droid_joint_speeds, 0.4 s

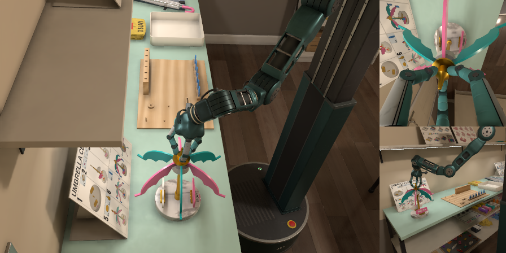R joints -30 40 77 -39 -94 -110, 601 215 278, 18 10 -98, -66 75 -5, 22, tips 0 -20 152, 17 10 152, -17 10 152. Torso joints 833. Base. Camera 881 904 1183, -27 -64 -72, -94 32 7

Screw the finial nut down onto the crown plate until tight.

[-0.09, 0.52, -1.08, -0.19, -0.70, 1.55, 0.95, 0.000, 0.000, 0.000, 0.000, 0.000, 0.000, 0.000, 0.000, 0.000, 0.000, 0.000, 0.000, 0.000]
